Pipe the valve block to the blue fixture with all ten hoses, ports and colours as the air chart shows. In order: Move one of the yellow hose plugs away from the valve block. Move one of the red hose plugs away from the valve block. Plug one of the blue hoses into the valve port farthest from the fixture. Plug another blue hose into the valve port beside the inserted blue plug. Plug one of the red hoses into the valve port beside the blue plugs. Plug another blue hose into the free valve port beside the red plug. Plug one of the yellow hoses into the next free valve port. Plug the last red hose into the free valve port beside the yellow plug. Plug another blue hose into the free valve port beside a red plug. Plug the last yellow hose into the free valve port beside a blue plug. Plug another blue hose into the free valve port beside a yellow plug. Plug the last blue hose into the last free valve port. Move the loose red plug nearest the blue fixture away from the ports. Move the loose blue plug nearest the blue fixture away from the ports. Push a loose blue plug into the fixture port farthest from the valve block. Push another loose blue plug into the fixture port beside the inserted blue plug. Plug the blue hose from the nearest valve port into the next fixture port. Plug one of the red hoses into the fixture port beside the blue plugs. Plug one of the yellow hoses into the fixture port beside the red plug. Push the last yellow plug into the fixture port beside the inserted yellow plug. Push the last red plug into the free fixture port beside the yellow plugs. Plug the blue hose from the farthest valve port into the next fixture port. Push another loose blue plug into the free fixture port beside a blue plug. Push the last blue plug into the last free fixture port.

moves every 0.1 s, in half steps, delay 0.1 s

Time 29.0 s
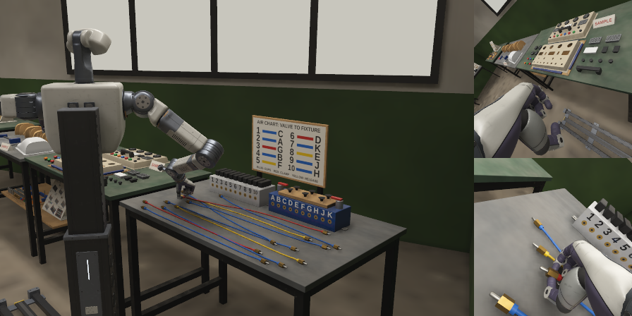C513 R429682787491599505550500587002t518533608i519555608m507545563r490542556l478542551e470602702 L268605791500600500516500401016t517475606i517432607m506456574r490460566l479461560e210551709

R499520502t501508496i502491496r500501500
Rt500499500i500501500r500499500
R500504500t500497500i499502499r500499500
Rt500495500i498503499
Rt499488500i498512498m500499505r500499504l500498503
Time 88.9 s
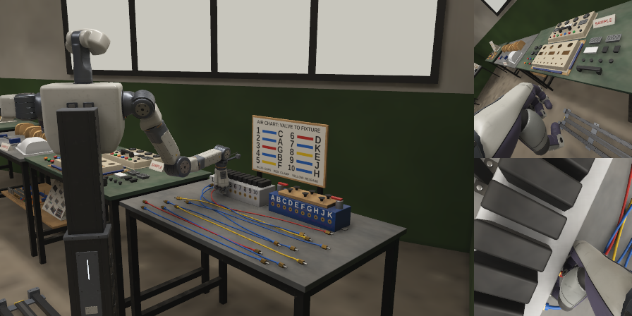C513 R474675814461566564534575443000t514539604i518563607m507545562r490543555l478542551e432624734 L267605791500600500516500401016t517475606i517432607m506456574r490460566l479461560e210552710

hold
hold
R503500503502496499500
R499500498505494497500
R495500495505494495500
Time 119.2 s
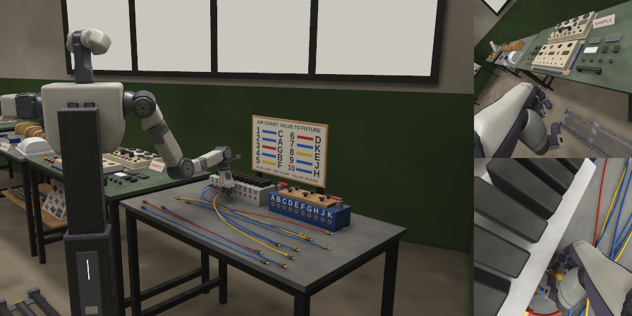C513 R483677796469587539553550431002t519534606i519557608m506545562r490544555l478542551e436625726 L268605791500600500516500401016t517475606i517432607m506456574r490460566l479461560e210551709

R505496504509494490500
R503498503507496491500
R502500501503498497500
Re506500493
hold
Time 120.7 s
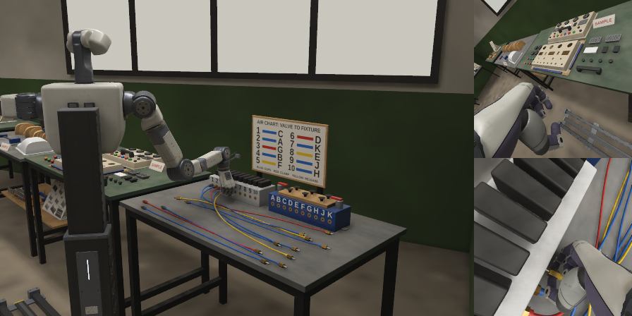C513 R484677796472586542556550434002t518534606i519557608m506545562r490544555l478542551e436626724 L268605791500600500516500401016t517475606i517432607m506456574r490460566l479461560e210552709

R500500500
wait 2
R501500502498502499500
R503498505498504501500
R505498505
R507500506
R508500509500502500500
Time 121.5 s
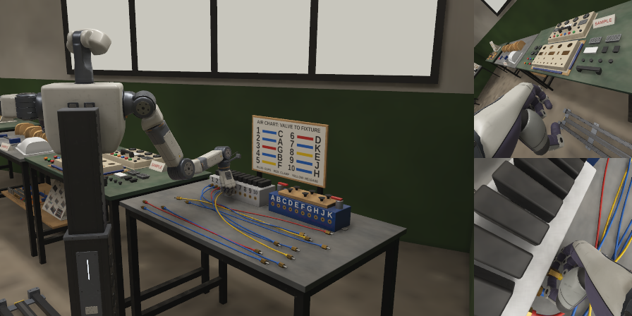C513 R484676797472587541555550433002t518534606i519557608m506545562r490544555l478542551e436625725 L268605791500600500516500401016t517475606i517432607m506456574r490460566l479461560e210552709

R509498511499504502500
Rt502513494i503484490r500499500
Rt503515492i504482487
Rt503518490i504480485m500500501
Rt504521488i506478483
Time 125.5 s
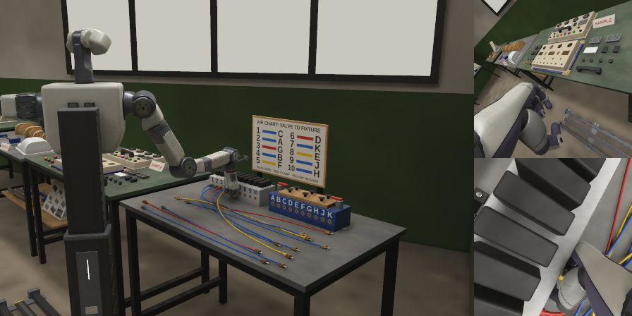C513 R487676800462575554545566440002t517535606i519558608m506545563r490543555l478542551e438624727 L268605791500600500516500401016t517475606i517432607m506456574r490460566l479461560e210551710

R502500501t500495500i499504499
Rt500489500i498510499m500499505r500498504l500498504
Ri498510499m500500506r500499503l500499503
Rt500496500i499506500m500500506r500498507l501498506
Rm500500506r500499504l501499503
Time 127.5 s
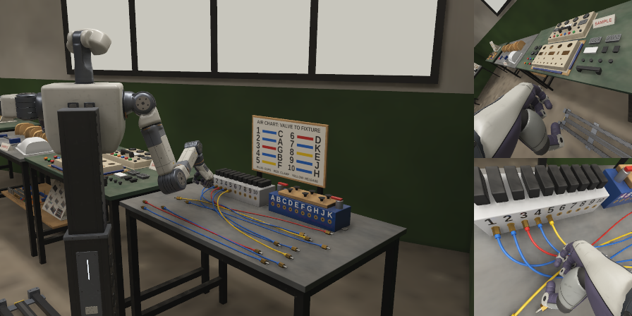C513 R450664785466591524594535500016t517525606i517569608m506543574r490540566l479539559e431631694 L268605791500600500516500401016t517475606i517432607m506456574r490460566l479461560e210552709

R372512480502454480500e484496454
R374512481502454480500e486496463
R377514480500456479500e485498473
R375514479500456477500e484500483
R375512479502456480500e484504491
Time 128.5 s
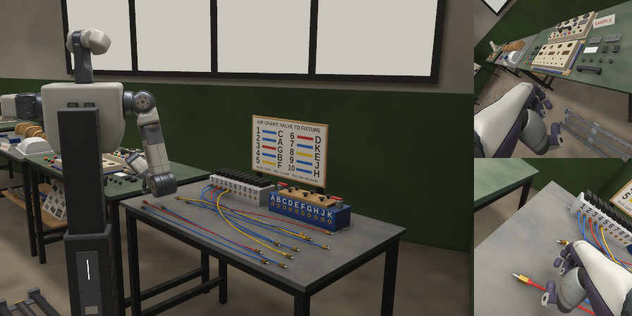C513 R390670774492599508574501567016t517525606i517569608m506543574r490540566l479539559e423631684 L267605791500600500516500401016t517475606i517432607m506456574r490460566l479461560e210551710

R490502499501496498500
R500500500
hold
R498504501
R488526513
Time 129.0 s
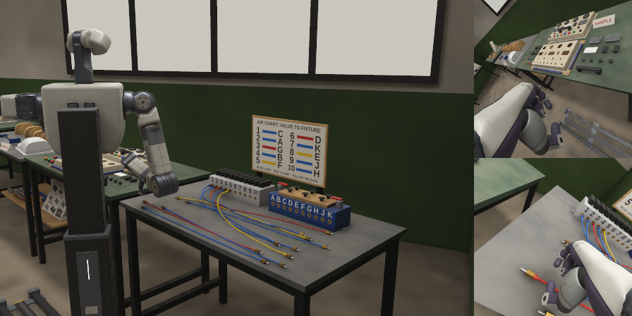C513 R388671774493599508572499570016t517525606i517569608m506543574r490540566l479539559e424632686 L268605791500600500516500401016t517475606i517432607m506456574r490460566l479461560e210552709

R476548524
R476556524
R482552518e498504529
R493544510e518500532
R499534504499500502500t501504501i501495500e515498519
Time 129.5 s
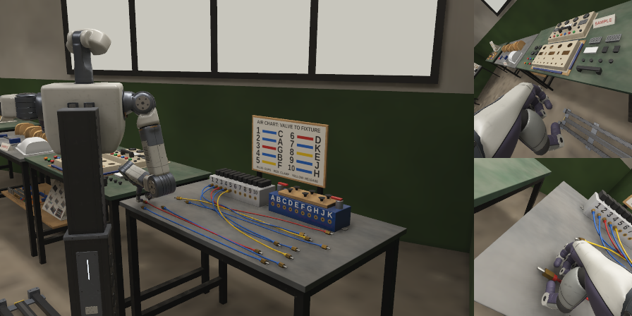C513 R383683779494599508572499569016t517525606i517569608m506543574r490540566l479539559e420633691 L267605791500600500516500401016t517475606i517432607m506456574r490460566l479461560e210552710

R501520498
Rt501504500i501495500
hold
Ri501495500
hold
Rt500499500
hold
hold
hold
Ri500495500
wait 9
Ri500495500
hold
hold
hold
hold
hold
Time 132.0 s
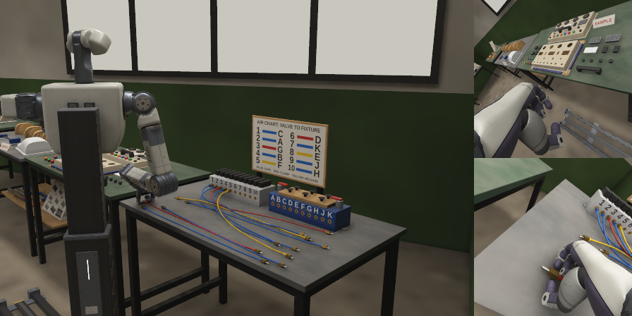C513 R382685779492599508572500569014t517526606i517566607m506543574r490540566l479539559e422633693 L268605791500600500516500401016t517475606i517432607m506456574r490460566l479461560e210551709

hold
hold
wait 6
R501506498i500496501
hold
Ri500496501
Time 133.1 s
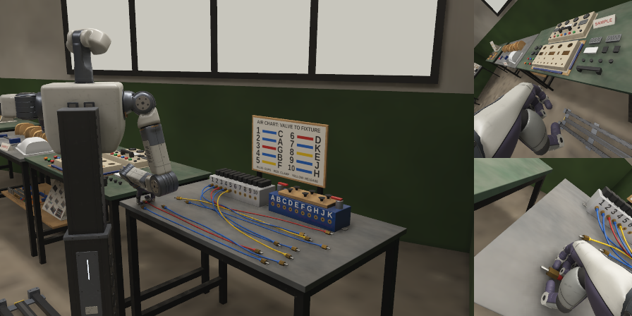C513 R383686779492599508572500569012t518525605i518562607m506543574r490540566l479539559e422633694 L267605791500600500516500401016t517475606i517432607m506456574r490460566l479461560e210551709

Ri500496501
Ri500496501
Ri500496501
Ri500496501
Ri500496501
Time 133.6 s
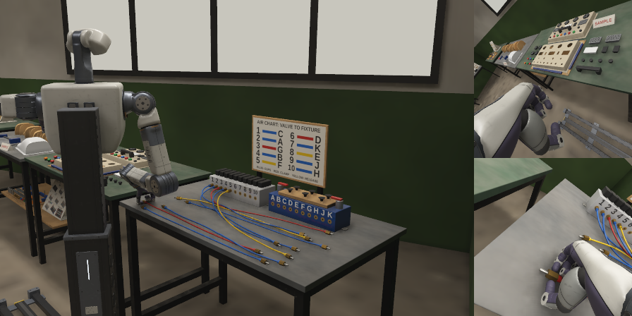C513 R383686779492599508572500569010t518525605i519557607m506543574r490540566l479539559e422633694 L268605791500600500516500401016t517475606i517432607m506456574r490460566l479461560e210552709

Ri500496501
Rt500510498i501493496m500500499r500500499l500501499
Rt501521492i503485489m500500497r500500497l500500498
Rt503528487i506479482l501500497
Ri505479484m500500497r500500497l501500497
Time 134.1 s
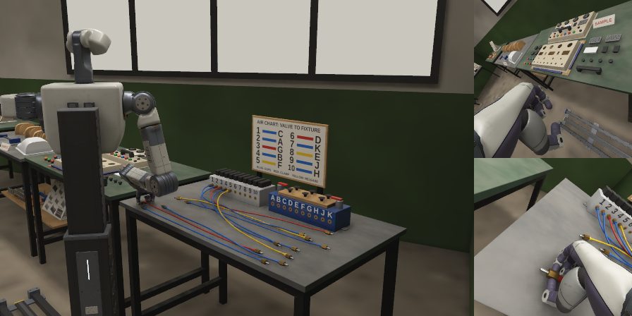C513 R382686779492599508572501569003t518530605i519554606m506543572r490540564l479539558e422633693 L267605791500600500516500401016t517475606i517432607m506456574r490460566l479461560e210552709

Rt503525486i506476482m500500497r500500497
Ri506476482m500500497l500500498
Rm500500497r500500497l500500498
hold
R505504504m500500497r500500497l500501498
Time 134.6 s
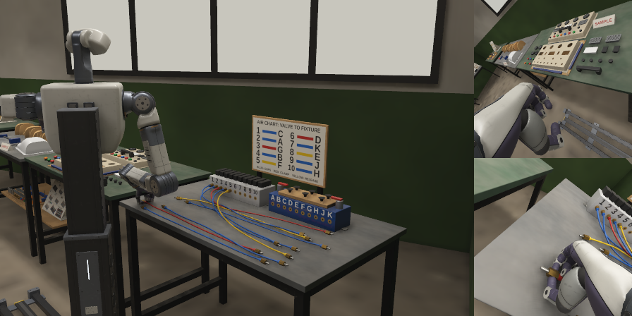C513 R382685778492599508572501570001t518533606i519555607m507544568r491540560l479539554e422633693 L267605790500600500516500401016t517475606i517432607m506456574r490460566l479461560e210551709

R505492504
R505474504500504500500
R503454503499514504500t503523483i507474479m500501498r499501498l500501498
R502440501500524508500t502520485i506476482m500501498e491502510
R515438500501536513500t501515488i504479486m500500497l500501498e499502516
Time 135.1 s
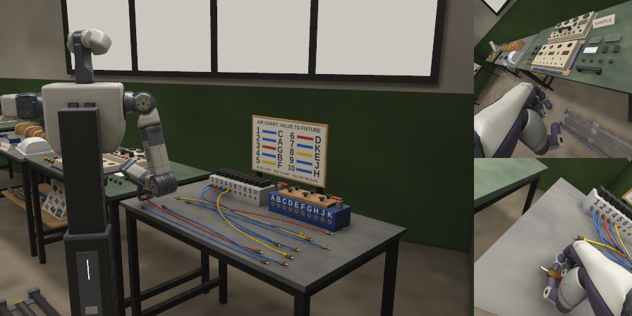C513 R383679779490599507577503564002t518533607i519555608m507544564r490541557l479541552e421633693 L268605791500600500516500401016t517475606i517432607m506456574r490460566l479461560e210552710

R539444501500546515500i505479486m500501498r500501499l500501499e498502506
R580466502499550516500t501518486i505477483r500502499e506498487
R612492503499548518500t502521484i506475480m500501500e518492474
R629502501499550518500i506475481e524490474
R629502501499550516500t501516488i505479485m500500499r500501499l500501499e520492481
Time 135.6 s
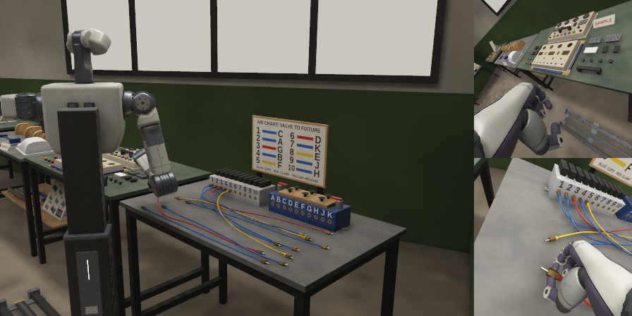C513 R401670779479597514595516528002t518533607i519555608m507545562r490543556l478542551e422633692 L267605791500600500516500401016t517475606i517432607m506456574r490460566l479461560e210552709

R630500502499550516500t500512491i504482489e516494488
R628502503499548516500t500508493i503485492e514496496
R626502502499548516500m500500501e511498505
R627504501499550516500i503485491l500499501e512500516
R627502501499548518500t500510491i504483489r500500501e514500525
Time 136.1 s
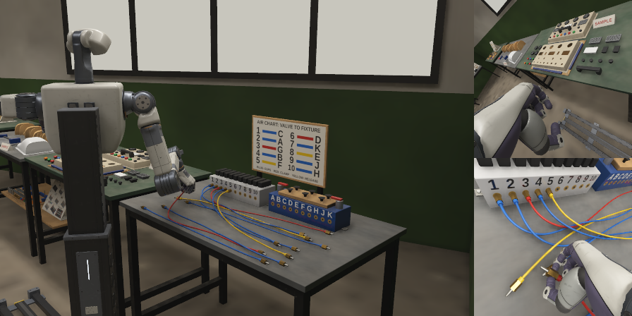C513 R435671780472593525593532484003t519532607i519556609m507545562r490543555l478543550e427631689 L267605791500600500516500401016t517475606i517432607m506456574r490460566l479461560e210551709

R629502501499550518500t499510492e517498536
R627502501499550516500l501500500e521496543
R624502502499548516500t499513490i504481487l501500500e528494549
R620504503500546515500t500516489i505479485e533490553
R608508508501540513500t501518487i506477483e536486556
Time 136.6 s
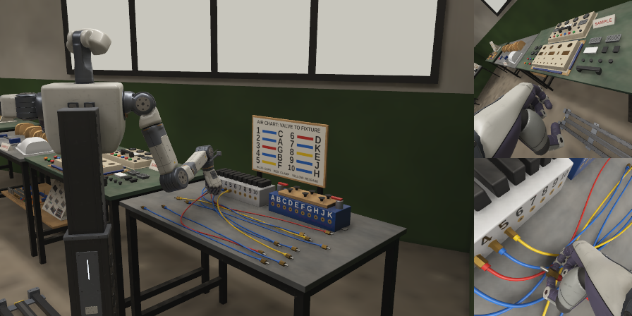C513 R469671781471588538570547446003t518533607i519556608m507545562r490543556l478542551e432630699 L268605791500600500516500401016t517475606i517432607m506456574r490460566l479461560e210551709

R584518518500526508500t502521485i506475480
R558526529499512502500t502523483i507473478
R543524533499506498500
R531514530501504498500
R518504518i507473477
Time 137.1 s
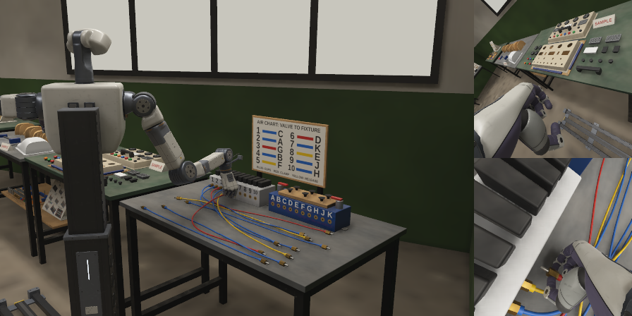C513 R488677787473586543556550434002t518533607i519556608m507545562r490543556l478542551e440627713 L268605791500600500516500401016t517475606i517432607m506456574r490460566l479461560e210551709

R507502506t501521484i506474479
Rt501518486i506476482
Rt500514490i504479486m500500499r499501499l500501499
Rt500510492i504482489r499501498
R499498502503496497500t499508493i503484490r500501499
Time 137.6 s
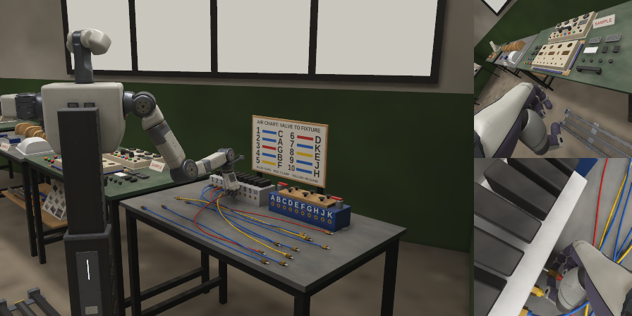C513 R489677789474586543556550434002t518533607i519556609m507545562r490544555l478542550e441626716 L268605791500600500516500401016t517475606i517432607m506456574r490460566l479461560e210551709

R501496502504494495500
R503496503504496495500
R503498503m500500501r500499501l501499501
R505500505
R508500509
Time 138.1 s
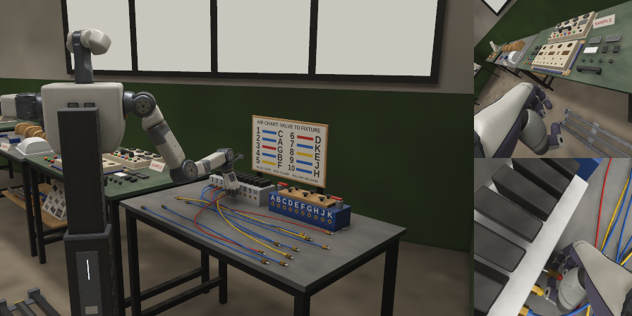C513 R490676790475586545560550437003t517533607i519556609m507545562r490543555l478542550e441626714 L268605791500600500516500401016t517475606i517432607m506456574r490460566l479461560e210551709

R509500511499500502500
R509498511499502502500
Rt502511492i503481487
Rt504513491i504479485
Rt505516489i505477482
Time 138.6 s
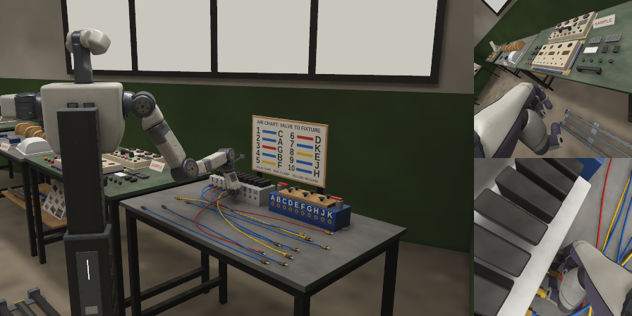C513 R491677791474586544558550436002t515533606i519556609m507545562r490543556l478542551e442625717 L267605790500600500516500401016t517475606i517432607m506456574r490460566l479461560e210552709

Rt505519487i506475480
Rt506522484i507473476
R501498502
R497498497
R492498491501498498500t505521485
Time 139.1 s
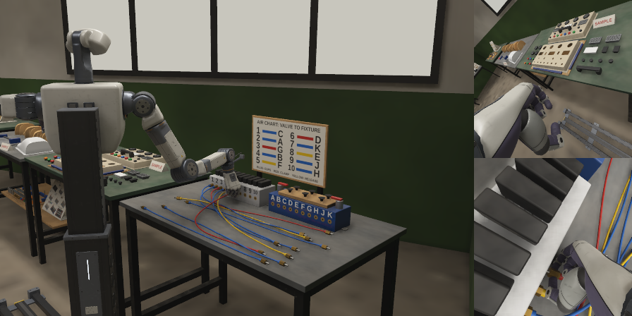C513 R491676791475586545559550436002t516534606i518556609m507545562r490543556l478542551e441625716 L267605791500600500516500401016t517475606i517432607m506456574r490460566l479461560e210551709

R489500487t504520486i506474479
R491500489500498500500t503515489i506477483m500500499r499501499
Rt502511492i504480486m500501498r499501498l500501499
Rt502507495i504483489
Rt501507495m499500500r500500499
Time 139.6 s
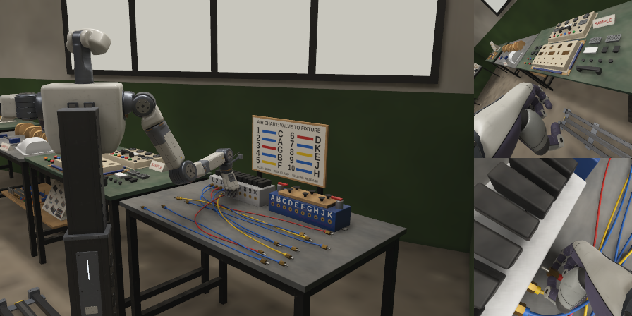C513 R489676789475586545560550437002t518534606i519556609m507546561r490544555l478542550e440626713 L267605791500600500516500401016t517475606i517432607m506456574r490460566l479461560e210551709

Rm500499501r500500501l500499501
R505502504498498501500
R509502507497498503500
hold
R501500502
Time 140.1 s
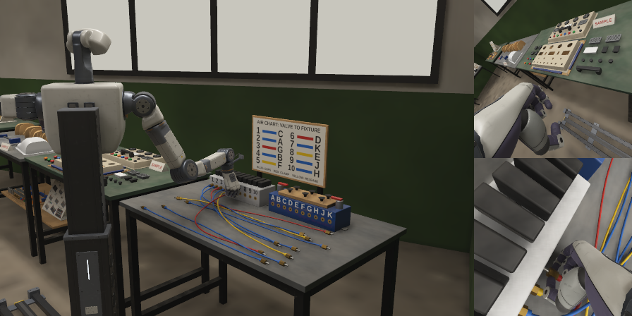C513 R490677789473586543560550437003t519533607i518556609m507545562r490544555l477542551e441626715 L268605791500600500516500401016t517475606i517432607m506456574r490460566l479461560e210551709

hold
hold
R500498500500496500500
R500498500501494498500
R500498500
hold
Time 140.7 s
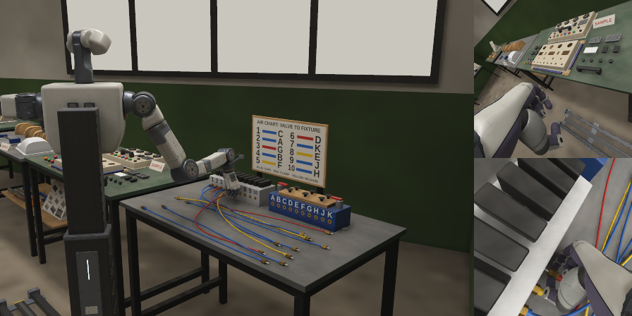C513 R490677790472586543561550439003t519533607i518556609m507545562r490544555l477542551e442625715 L268605791500600500516500401016t517475606i517432607m506456574r490460566l479461560e210551709

hold
hold
R502500501502498499500
R503502503t499508494m500500501l501500500
R505502504502498499500
R507500506
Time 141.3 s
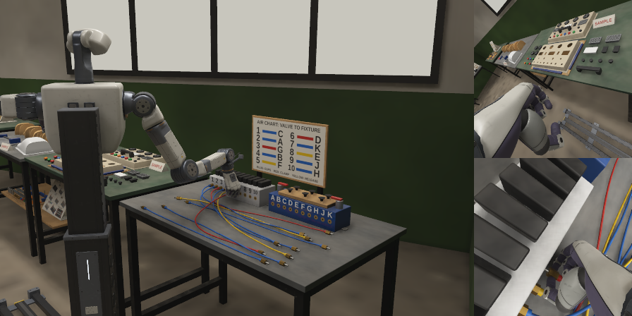C513 R490677790473586543563550440003t518533607i518556609m507545562r490544555l478542551e441625714 L268605791500600500516500401016t517475606i517432607m506456574r490460566l479461560e210551709

R508498509500502500500
R507498510498504501500
R506498508t500509493i504482488
Rt501512492i505480486
Rt501515490i505478483
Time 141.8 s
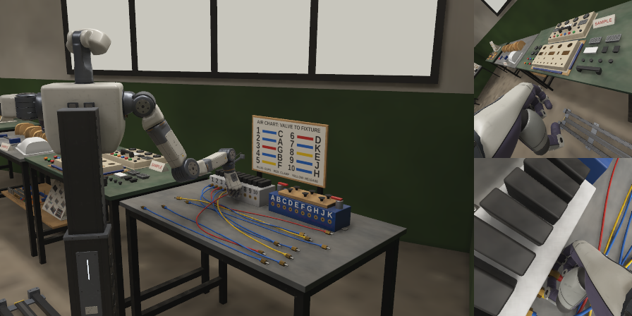C513 R492677791473586543561550439003t517533607i518556609m507545562r490544555l478542551e442625717 L267605791500600500516500401016t517475606i517432607m506456574r490460566l479461560e210551709

Rt502518488i506476480
R504498507504500501500t503521485i507473477
R507498510517502515500t503522485i507473476
R511498513531504532500t503522485
R511498512536506541500
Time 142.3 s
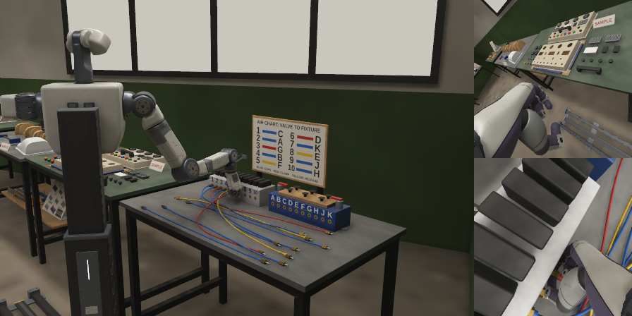C513 R492676792467580550557559442002t517534606i518556608m507545562r490544555l478542551e442625717 L267605791500600500516500401016t517475606i517432607m506456574r490460566l479461560e210551709

R511496512531506538500
R511496513490506499500
R510494515456506465500
R513494514490504493500e513490512
R513494512533502530500e513492498
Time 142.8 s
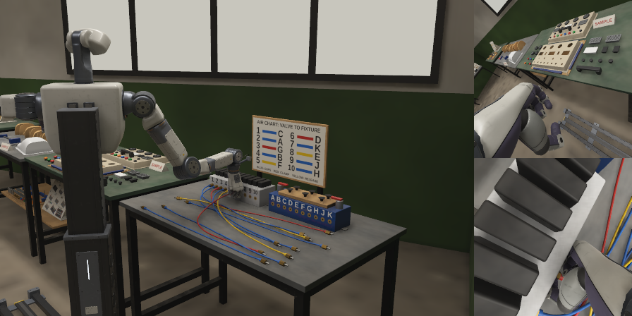C513 R493676793466580550550560438001t515535606i518557609m507545562r490544555l478542551e444623720 L267605790500600500516500401016t517475606i517432607m506456574r490460566l479461560e210551709

R514494508511500505500e510494501
R514496510471496465500t506519487i507471475
R514496510492494483500
R512500510536494527500
R510500507539496532500
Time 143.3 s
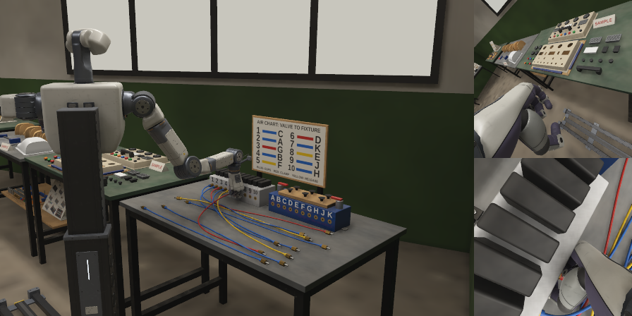C513 R493676794461574555548567443001t515535606i518557609m507545562r490544555l478542551e445622720 L267605791500600500516500401016t517475606i517432607m506456574r490460566l479461560e210551709

hold
R510498507506500502500
hold
hold
R506500502503496497500
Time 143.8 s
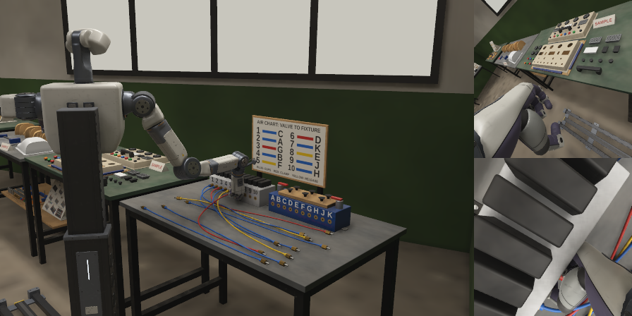C513 R493676794454562564540578453001t515535606i519557608m507545562r490544555l478542551e444623718 L267605791500600500516500401016t517475606i517432607m506456574r490460566l479461560e210551709

R501500496505494495500
R498500493505494495500
R496500493503496497500
R496500493
R496500493500498500500
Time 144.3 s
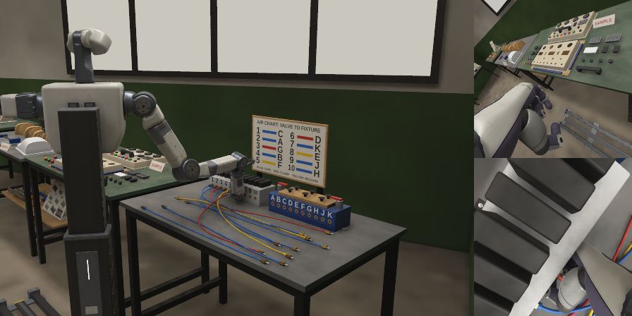C513 R493676794454561564545578457001t517535606i519557608m507545562r490544555l478542551e443624716 L268605791500600500516500401016t517475606i517432607m506456574r490460566l479461560e210551709

hold
hold
R502500499496502499500
R507500504489504495500
R509498507482504489500
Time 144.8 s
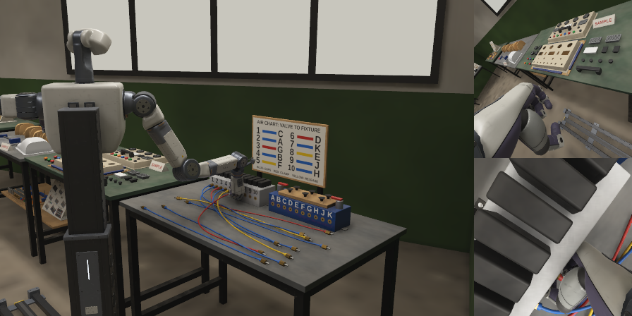C513 R493676794454563563545577455001t517535606i519557608m507545562r490544555l478542551e443624716 L268605791500600500516500401016t517475606i517432607m506456574r490460566l479461560e210551710

R509498507480502484500t505520486
R506498502486498484500
R502498499495496488500t504517492i505477483
R501500498500496494500t501506497i502491495
R502500499t499499500i500501500
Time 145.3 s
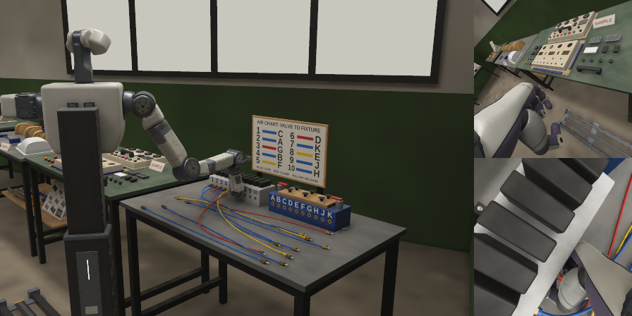C513 R493676794462574555553566447002t517534607i519557608m507545562r490544555l478542551e444624717 L267605791500600500516500401016t517475606i517432607m506456574r490460566l479461560e210551710

Rt499498499i499503500
Rt499496499i499505500
Rt499489499i498512499m500499505r500498504l501498504
Rt500489500i499511499m500498507r500497506l500499503
Rt501496500i499506499m500499508r501496505l501498506
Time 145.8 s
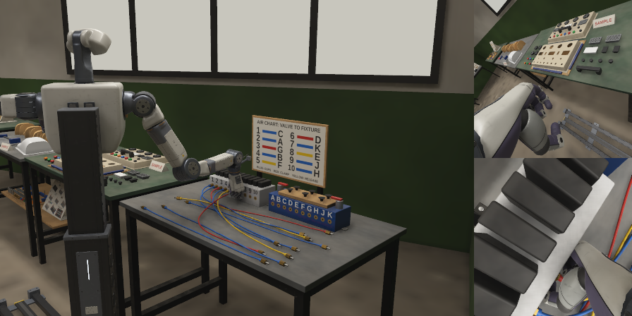C513 R493676794462574555554566448014t516526606i518566608m507544565r490542557l478541552e443624717 L268605791500600500516500401016t517475606i517432607m506456574r490460566l479461560e210551710

Rm500500506r500499505
R501498498t501503500m500500505r500500504l500500502
R501494496i500499500l500500502
R503482482500498500500t500501500r500500502
R502470470501496498500r500500502l501499503
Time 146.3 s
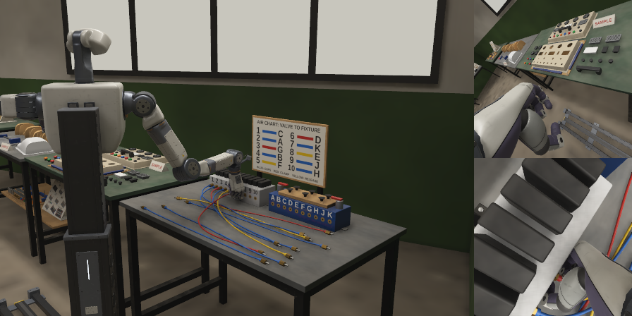C513 R493675793462574555554566448016t517525606i517569608m507543574r490540564l478540557e444624716 L268605791500600500516500401016t517475606i517432607m506456574r490460566l479461560e210551709

R488464468500484492500
R472464473498470485500
R458464478498460479500
R450466479499454475500e500502435
R440472477499452475500
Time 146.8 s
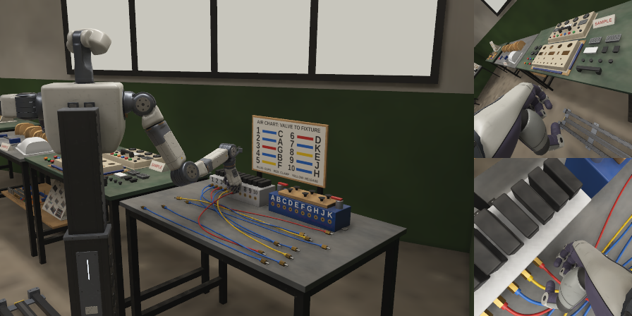C513 R487666785461580545573557462016t517525606i517569608m507543574r490540566l479539560e443625705 L268605791500600500516500401016t517475606i517432607m506456574r490460566l479461560e210551709

R430480470499452475500
R413494463499452475500
R396506456499452475500
R388512454499452475500e472490409
R387512451499452475500e476482410
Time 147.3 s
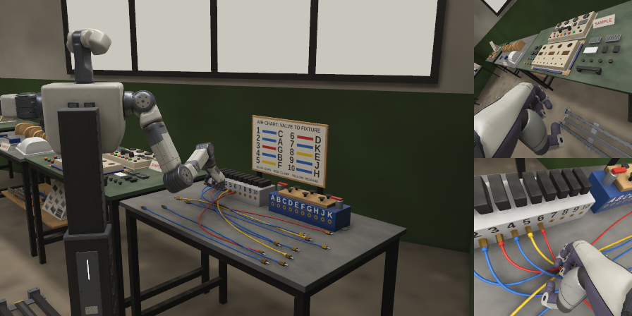C513 R465664775466590527593536499016t517525606i517569608m507543574r490540566l479539560e438626684 L268605791500600500516500401016t517475606i517432607m506456574r490460566l479461560e210551709

R387514451499452475500e476478416
R385516451499452475500e476476425
R389514452499452475500e479474434
R389514452498452477500e480474440
R396512456498458479500e481476451
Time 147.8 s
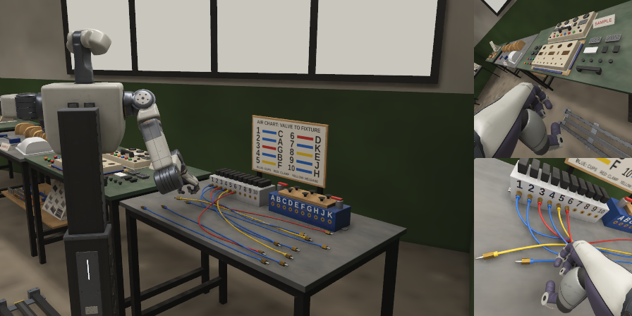C513 R435668761481597513590513541016t517525606i517569608m507543574r490540566l479539560e432620663 L268605791500600500516500401016t517475606i517432607m506456574r490460566l479461560e210552709

R407512461499462481500e482480462
R424510468499468483500e487484471
R444508476499476487500e491490481
R468504487500486494500
R489502495
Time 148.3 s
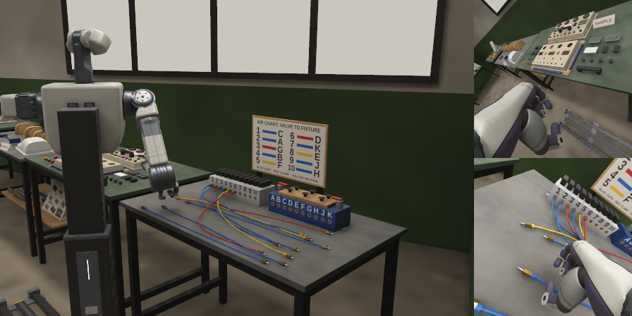C513 R415670752493599508575500566016t517525606i517569608m507543574r490540566l479539560e427615653 L268605791500600500516500401016t517475606i517432607m506456574r490460566l479461560e210551710

hold
hold
R491526518e517516530
R479550536e512532551
R480558540e497534549
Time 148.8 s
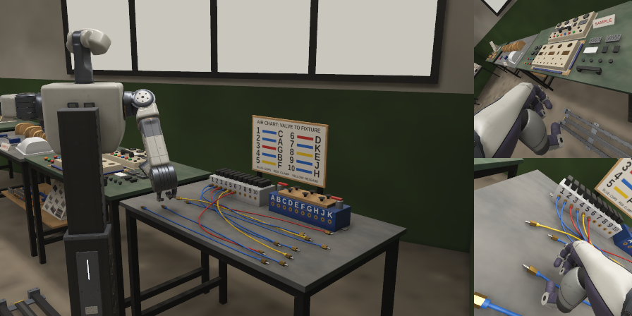C513 R413674754493599508575500566016t517525606i517569608m507543574r490540566l479539560e429616655 L267605791500600500516500401016t517475606i517432607m506456574r490460566l479461560e210552710

R485552529500502500500e484524533
R492546514
R495536503t500504500i500495500
R498520499
Rt500504500
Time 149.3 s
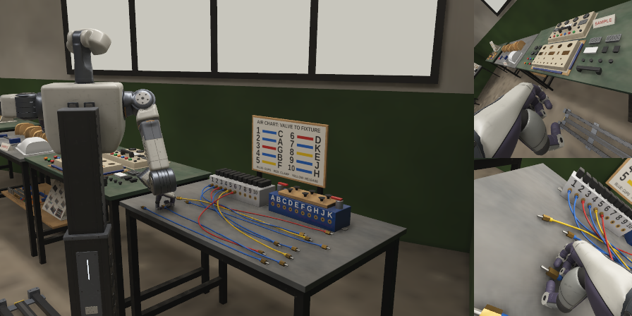C513 R410685760493599508576500566013t517526606i517566607m507543574r490540566l479539560e426622663 L267605791500600500516500401016t517475606i517432607m506456574r490460566l479461560e210551710

Ri501495500
Rt501502501
Rt501502501i501496501
Rt501503501i500496501
Rt501504501i500496501
